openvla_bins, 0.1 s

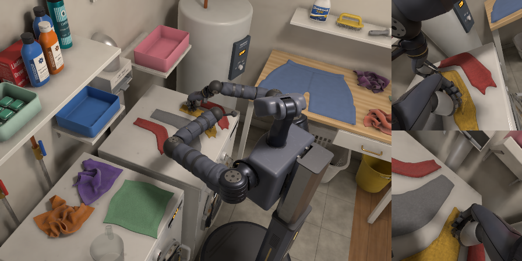R -15 -118 2023, -9 69 72, -92 -34 21, 0, tips 16 44 122, 21 56 125, 4 55 124, -12 51 122, -28 54 109. L 81 -23 1937, -6 68 73, 16 73 -66, 0, tips 16 -44 122, 21 -58 125, 4 -56 124, -12 -53 122, -28 -55 109. Base. Camera 2224, 6 -70 -71

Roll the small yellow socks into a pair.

127 128 128 128 128 128 14 128 123 129 128 131 129 128 131 128 128 130 128 128 130 128 129 129 127 128 128 128 0 128 133 130 128 125 129 128 126 129 127 126 128 128 125 128 128 128 128
